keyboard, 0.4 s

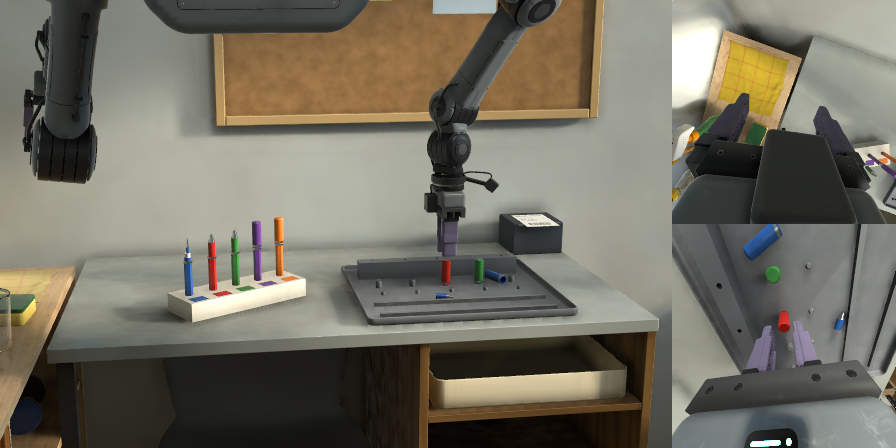R 224 497 1903, 0 100 0, 14 0 -99, 27. L -547 253 1868, -24 90 37, 94 12 30, 94. Base. Camera 579, 0 23 97, 100 0 0

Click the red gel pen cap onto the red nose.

R> a2 f28
